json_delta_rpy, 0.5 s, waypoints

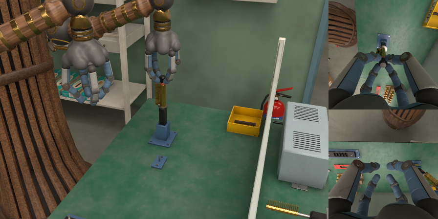R 572 -24 1074, 0 0 -100, 33 95 0, 36, tips 0 -28 179, 27 0 179, 0 28 179, -28 0 179. L 572 287 1032, 0 0 -100, 20 98 0, 23, tips 0 21 179, 22 1 179, 1 -22 179, -21 0 179. Camera 1369 -505 1550, -61 61 -50, 71 70 -1

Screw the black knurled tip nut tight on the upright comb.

{"right": {"position": {"x": 0.1, "y": -0.4, "z": 0.1}, "rotation": {"roll": 0.1, "pitch": 0.0, "yaw": 0.0}, "thumb": {"thumb_x": 0.0, "thumb_y": 0.1, "thumb_z": 0.0}, "index": {"index_x": 1.2, "index_y": 0.0, "index_z": -0.7}, "middle": {"middle_x": 0.0, "middle_y": 0.3, "middle_z": -0.7}, "ring": {"ring_x": 0.1, "ring_y": 0.0, "ring_z": 0.0}}, "left": {"position": {"x": 0.3, "y": -0.8, "z": 1.4}, "rotation": {"roll": -0.3, "pitch": -0.1, "yaw": 60.4}, "grip": 0.18, "thumb": {"thumb_x": 0.0, "thumb_y": 7.0, "thumb_z": 0.0}, "index": {"index_x": 5.5, "index_y": -1.0, "index_z": 0.3}, "middle": {"middle_x": -1.2, "middle_y": -5.6, "middle_z": -0.6}, "ring": {"ring_x": -6.0, "ring_y": 1.0, "ring_z": 0.0}}}
